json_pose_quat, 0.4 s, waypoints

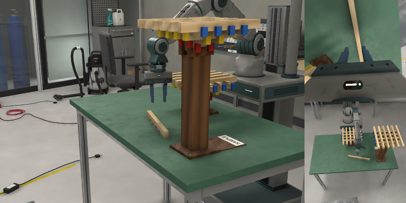R 659 129 894, 0 1 -100, 94 -33 -1, 40. Base. Camera 1369 1476 1293, -44 -86 -26, -89 45 -1
{"arm": {"position": [0.659, 0.129, 0.894], "rotation": [0.004, -0.816, -0.578, 0.000], "gripper": 0.040}, "base": [0.000, 0.000, 0.000]}

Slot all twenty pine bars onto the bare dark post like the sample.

{"arm": {"position": [0.675, 0.141, 0.840], "rotation": [0.003, -0.782, -0.623, -0.003]}}
